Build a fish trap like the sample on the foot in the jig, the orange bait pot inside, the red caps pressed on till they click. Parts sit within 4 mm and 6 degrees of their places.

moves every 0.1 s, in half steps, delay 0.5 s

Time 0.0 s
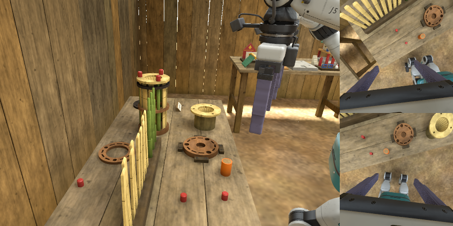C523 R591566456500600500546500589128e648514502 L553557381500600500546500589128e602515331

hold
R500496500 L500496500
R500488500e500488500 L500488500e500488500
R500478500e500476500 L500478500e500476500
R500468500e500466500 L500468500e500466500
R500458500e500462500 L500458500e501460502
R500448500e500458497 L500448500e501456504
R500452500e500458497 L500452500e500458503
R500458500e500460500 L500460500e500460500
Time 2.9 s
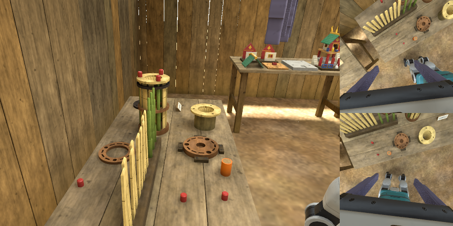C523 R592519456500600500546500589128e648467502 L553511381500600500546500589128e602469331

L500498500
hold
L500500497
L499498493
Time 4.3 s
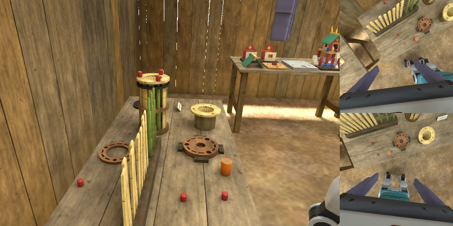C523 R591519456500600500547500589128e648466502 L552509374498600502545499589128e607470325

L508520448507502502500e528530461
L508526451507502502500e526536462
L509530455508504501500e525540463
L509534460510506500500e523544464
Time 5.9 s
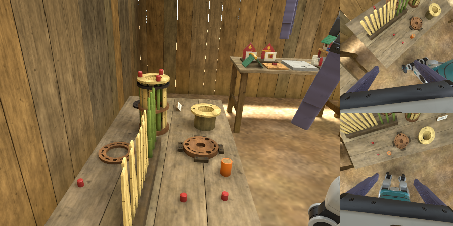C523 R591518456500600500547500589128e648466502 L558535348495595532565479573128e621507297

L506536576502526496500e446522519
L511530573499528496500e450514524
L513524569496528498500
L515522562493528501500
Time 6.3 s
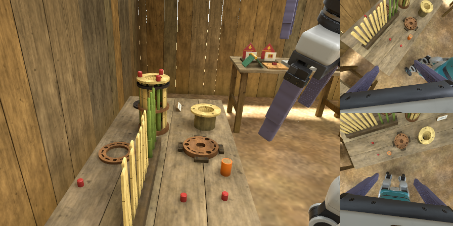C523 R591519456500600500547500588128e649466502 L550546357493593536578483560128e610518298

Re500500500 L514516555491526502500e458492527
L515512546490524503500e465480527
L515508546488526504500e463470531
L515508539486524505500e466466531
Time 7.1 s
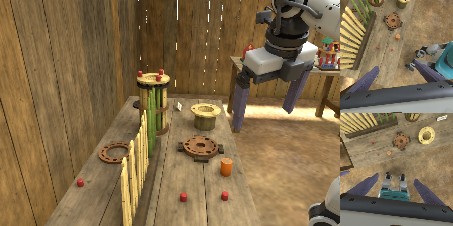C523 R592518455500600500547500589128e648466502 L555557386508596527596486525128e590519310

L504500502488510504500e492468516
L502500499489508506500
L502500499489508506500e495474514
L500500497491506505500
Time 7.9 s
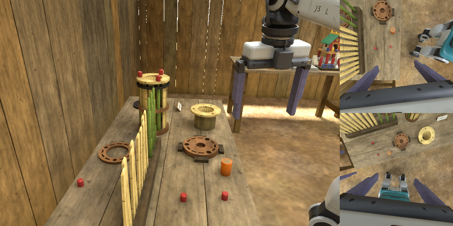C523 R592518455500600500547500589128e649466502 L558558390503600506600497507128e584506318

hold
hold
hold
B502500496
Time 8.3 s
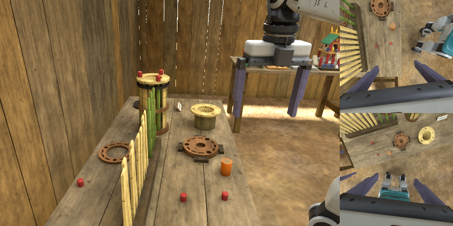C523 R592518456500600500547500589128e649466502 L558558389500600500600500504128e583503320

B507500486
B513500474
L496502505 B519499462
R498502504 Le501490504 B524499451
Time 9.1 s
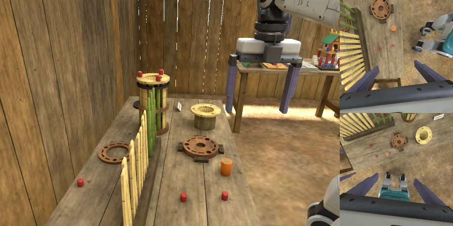C523 R590518466500600500554500584128e650466506 L550558403500600501600500495128e572503329

B538497423
B537498424
B536498427
B534498432
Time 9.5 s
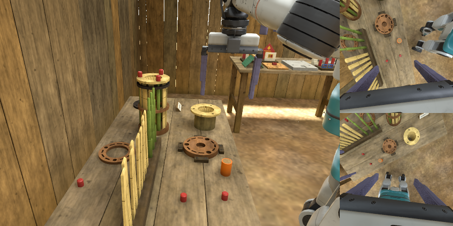C523 R589519488500600500568500573128e656466518 L538558433500600500597500477128e546502359

B531498438
B526498446
L500500497500500500500 B521499456
B515499468
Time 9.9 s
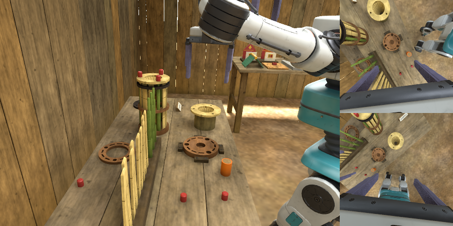C523 R594519519500600500585500553128e666466529 L532558478500600500588500453128e522502400

R499498496 B510500480
B505500493
R498500497 L499500496 B509500510
B521501529
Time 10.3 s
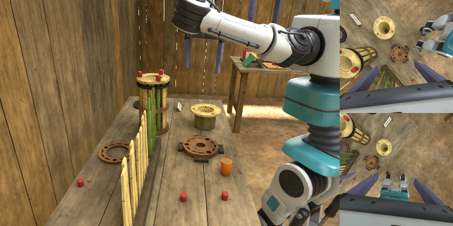C523 R601519535500600500591500541128e675466536 L533558504500600500581500441128e511502432

B535502545
R492504506 L494504505 B542502553
B541502552
L500498497 B532501541
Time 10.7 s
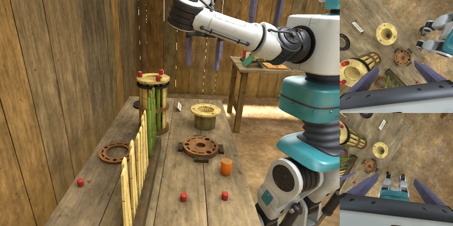C523 R601518539500600500592500540128e675466539 L532558508500600500580500440128e509502439

B517500522
R506498498 B504500509
L506496501 B500500509
L503498500 B501500519
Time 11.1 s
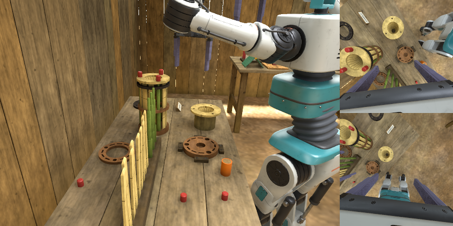C523 R579519547500600500585500553128e655466556 L517558507500600500588500453128e505503434

L497502500 B504500531
B506501542
R499500498 B508501550
B509500558
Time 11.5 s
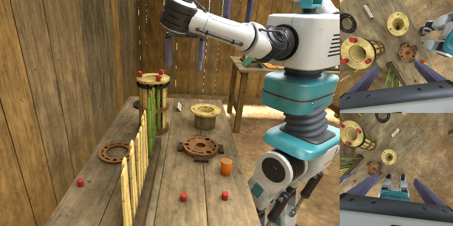C523 R576518547500600500583500556128e648466561 L515558504500600500590500456128e505502431

B510500565
L500500500 B511500571
R499500498 L500500497 B511501575
B511501578
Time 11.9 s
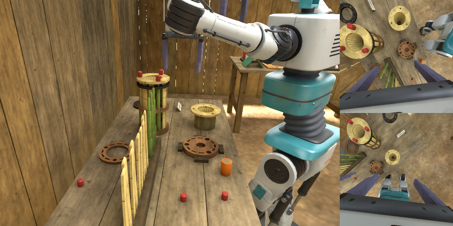C523 R566518541500600500576500566128e636466564 L510558492500600500594500467128e510502418

B512501579
B512501579
B511501578
B511501575
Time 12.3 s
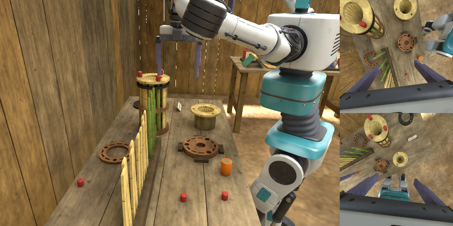C523 R549519527500600500558500582128e614466566 L506558466500600500600500491128e521503396

B510500571
B510500566
B509501559
B508501551
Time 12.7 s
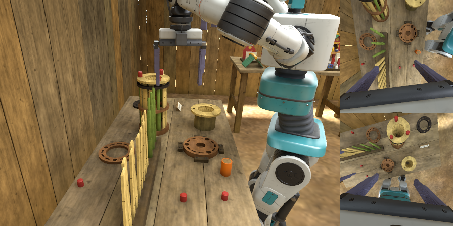C523 R535519509500600500537500593128e589466562 L509558439500600500599500515128e540503375

B506500543
L498500501 B504500534
L500500503 B503500523
B502500512
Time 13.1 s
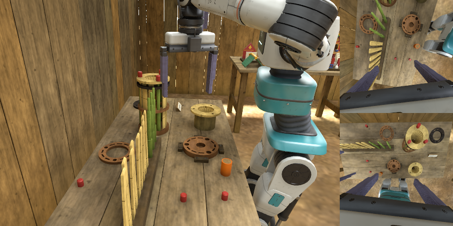C523 R527519493500600500518500598128e570466555 L515558419500600500594500533128e559503362

R500500503 L498500501
hold
hold
hold
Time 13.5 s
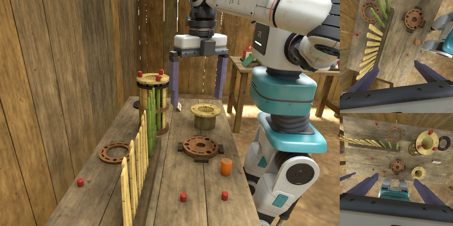C523 R525518485500600500509500600128e560466549 L519558410500600500591500542128e570503356

hold
R497506515500498500460 L506512505499498498460
R493514533500496500460 L514526515499496498460
R487526558500492500460 L526546528496494498460
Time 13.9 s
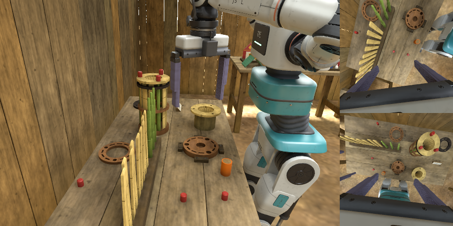C523 R525518485500600500509500600128e560466549 L519558410500600500591500542128e570502356

R482534582500488500500 L537564537494492495500
R479540597500486500460e503524586 L544576544494490495500
R477544601500484500460e509526584 L545582546494490495460
R480544601502484499476e510532581 L548584546494490495470
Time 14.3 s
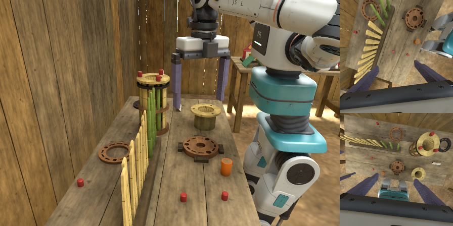C523 R525520488500600500507500600128e559467553 L521561411501600500590499543128e570503356

R480542601502486499500e512536577 L548584546494488495500
R477542601500486500500e516538573 L548582549494488495500
R477544601500484500500e518540569 L548582549494490495500
R478544603503484500500 L547582547494490495500
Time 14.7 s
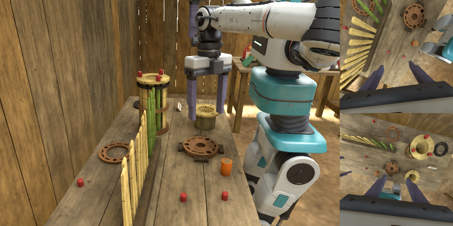C523 R520528507500600499497500600052e560472571 L530576420504600494587499550071e564503359

R480544601503486500500 L547584545494488495500e428520571
R479542600500486500500 L548582546494488495500
R477542601500484500500 L547580547494488495500
R478544603502484499500e525534542 L543580545495490496500
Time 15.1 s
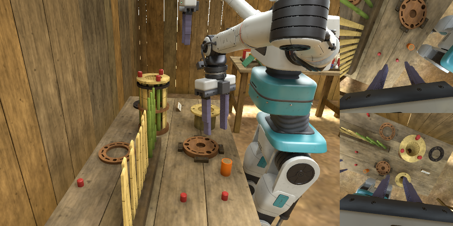C523 R515538529500600499485501599048e563481587 L540595431509599488582499557060e550503369

R480544601503486500500e525530536 L538576536496490495500
R479542600501486502500e523534533 L526558523
R479542600501486502500e519534528 L511536511500498500500e491538515
R479542597500486500500e517530522 L502516503e496524501
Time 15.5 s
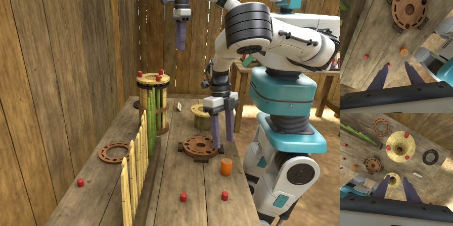C523 R511547552500600499474501597048e568491599 L550613441514598483577500564060e534510387

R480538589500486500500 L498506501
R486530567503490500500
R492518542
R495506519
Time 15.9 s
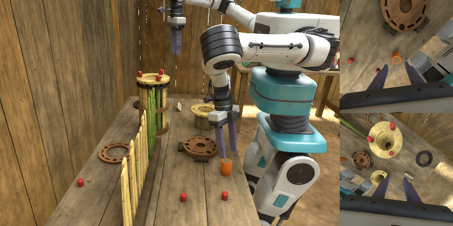C523 R506558576500600499462501593048e573498607 L557626446517597482574500567060e528521397

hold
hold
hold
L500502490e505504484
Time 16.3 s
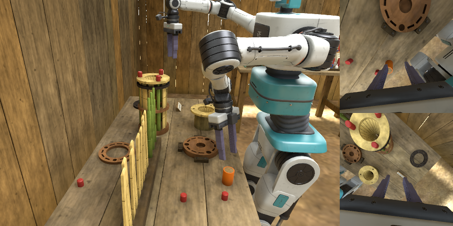C523 R503564589501600500457500590048e575503609 L556627446516597482574500567060e528522397

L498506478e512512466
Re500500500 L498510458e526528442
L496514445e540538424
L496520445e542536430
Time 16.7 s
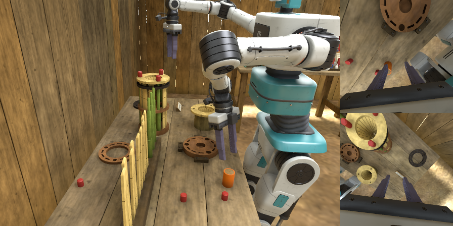C523 R503564589500600500457500590048e575503609 L556627446516597482574500567060e528522397

L497524454e537530446
L498532474e520528474
L498538491
L500536500
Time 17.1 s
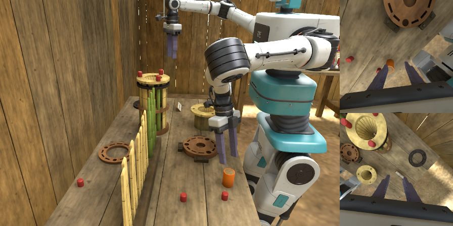C523 R503564589500600500457500590048e575503609 L556629438516597482574500567060e533527385

L500526500
L500514500
hold
hold
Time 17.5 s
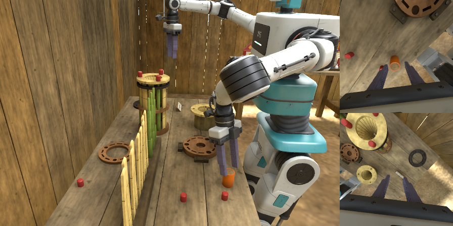C523 R503564589500600500457500590048e575503609 L555636432517597482574500567060e538533379

L500500500500500500475
hold
hold
hold
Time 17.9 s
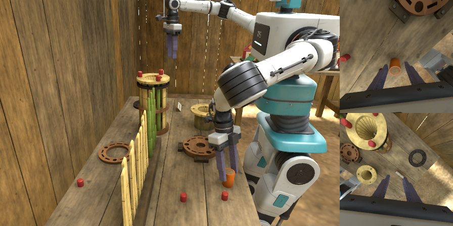C523 R503564589500600500457500590048e575503609 L555639432516597482574500567060e538536380

hold
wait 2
L500500500500500500495
hold
hold
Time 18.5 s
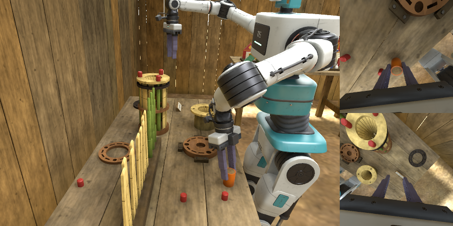C523 R503564589500600500457500590048e575503609 L555639432516597482574500567038e538536380

L500486500
L500472503
L495458516
L488452537
L479460564
L472474585e456496577
L471486596e456500590
L469494597e463502589
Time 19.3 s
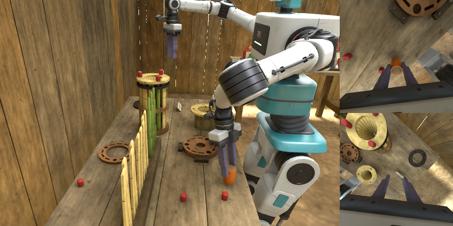C523 R503564589500600500457500590048e575503609 L554632434516597482574500567038e538533379

L469498597
L469498597
L470498599
L469498597
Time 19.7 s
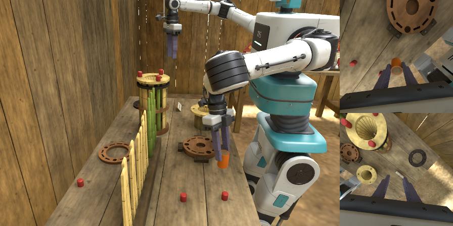C523 R503564589500600500457500590048e575503609 L548627453517597481574500567038e529531395

L471502590
L474510581
L483518553
L491520525e503504523
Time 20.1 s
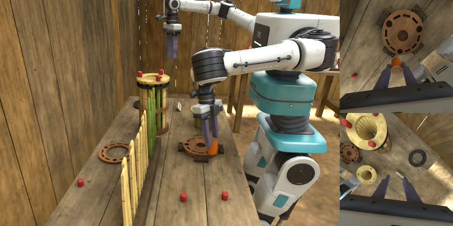C523 R503564589500600500457500590048e575503609 L543627472517597481574500567038e524534414

L498514507e501500504
L498504501
hold
hold
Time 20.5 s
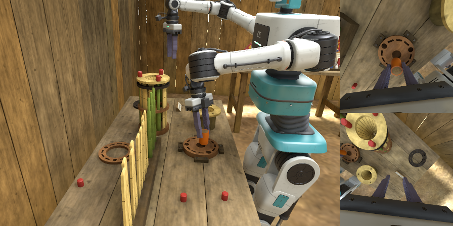C523 R503564589500600500457500590048e575503609 L537629489517597481574500567038e524538430

hold
hold
hold
L498500501498500497500
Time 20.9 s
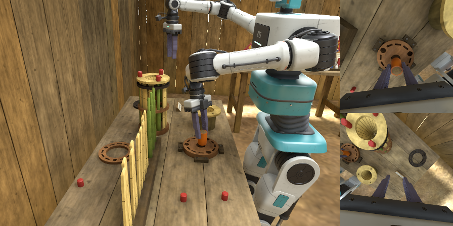C523 R503564589500600500457500590048e575503609 L537630489516597482574500567038e525538431

L498500501492500493500
L498498501489500493500
L498498501491500492500
hold
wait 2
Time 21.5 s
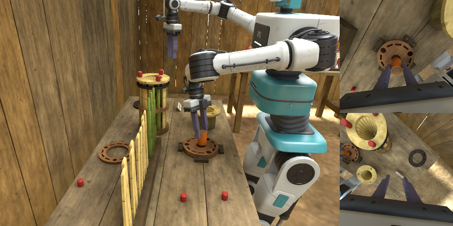C523 R503564589500600500457500590048e575503609 L537630489519596479574500567038e525539433

hold
hold
hold
hold
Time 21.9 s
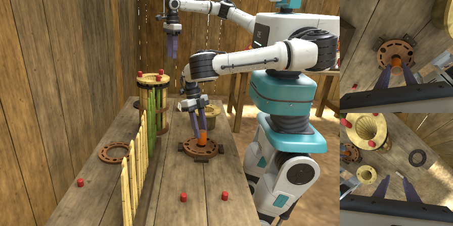C523 R503564589500600500457500590048e575503609 L537630489522594476574500567038e525540436

L498508501
L498514501
L500518500
L500518500
L500518500
L500520500
L502524499500500500500
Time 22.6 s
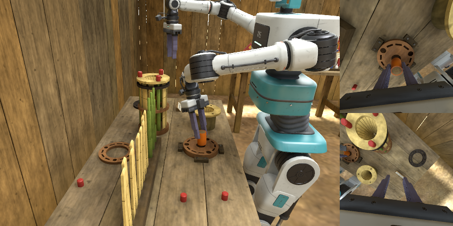C523 R503564589500600500457500590048e575503609 L536632489522594476574500567038e526541436

L502522496
hold
hold
hold
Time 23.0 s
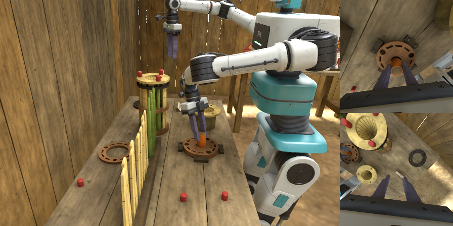C523 R503564589500600500457500590048e575503609 L536635490522594476574500567039e526542437

L502494496
L502480496
L499468498
L500466500
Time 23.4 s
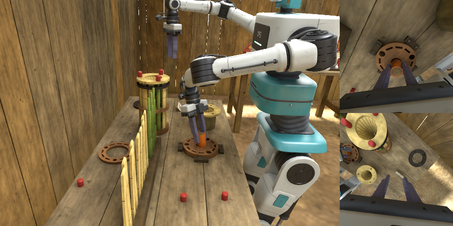C523 R503564589500600500457500590048e575503609 L536637490522594475574500567039e527544438

L500478500
hold
hold
hold
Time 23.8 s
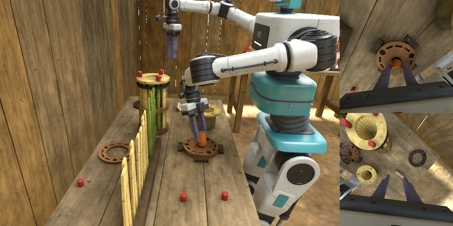C523 R503564589500600500457500590048e575503609 L536633489522594476574500567038e526542436

hold
hold
hold
L500504500505500504500e497490492
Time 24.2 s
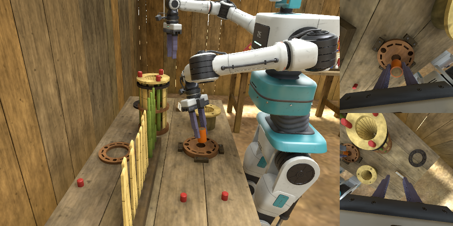C523 R503564589500600500457500590048e575503609 L536630489522594475574500567038e525540436

L500506500509500508500e495488481
L500510500514500512500
L500512500517500515500
L498510501515500513500
L500506503513500510500
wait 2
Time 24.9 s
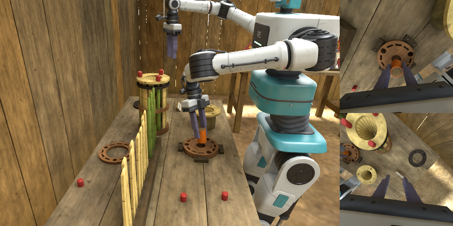C523 R503564589500600500457500590048e575503609 L536631490518596480574500567038e525539432

hold
hold
hold
hold
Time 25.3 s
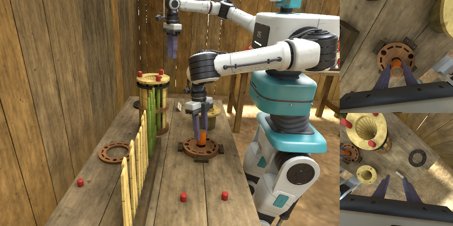C523 R503564589500600500457500590048e575503609 L536633490509599490574500567038e524538427

hold
L500508500
L500514500
L500518500
L499518498
L500518500
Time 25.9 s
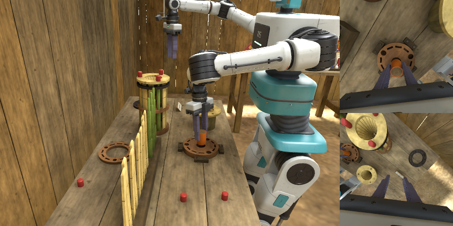C523 R503564589500600500457500590048e575503609 L536633490509599490574500567038e524538427

L500518500
L500516500
L500512500
hold
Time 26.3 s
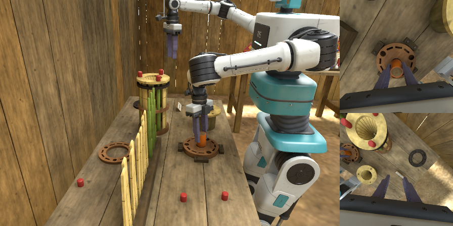C523 R503564589500600500457500590048e575503609 L536637490509599490574500567038e525540427

L500502500
hold
hold
L500500500500500500514
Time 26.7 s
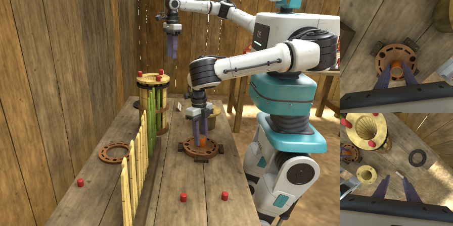C523 R503564589500600500457500590048e575503609 L536640490509599490574500567038e525543428

hold
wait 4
L500492500
L500478500
L499458498
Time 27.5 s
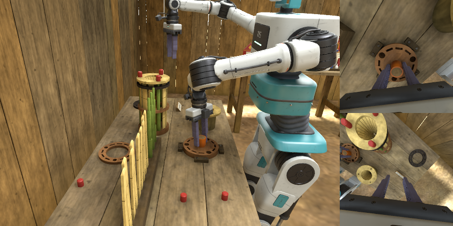C523 R503564589500600500457500590048e575503609 L536640490509599490574500567052e525543428

L496436498e491458489
L484420489501500502475e490444475
L464416477502498503500
L449418466502498503500
L439420461504498502500
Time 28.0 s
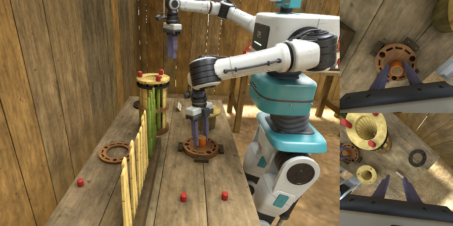C523 R503564589500600500457500590048e575503609 L536637490509599490574500567052e525540427

L435420459504498502500
L432422461502498503500
L430422471502498503500e508454468
L427420483502498503500
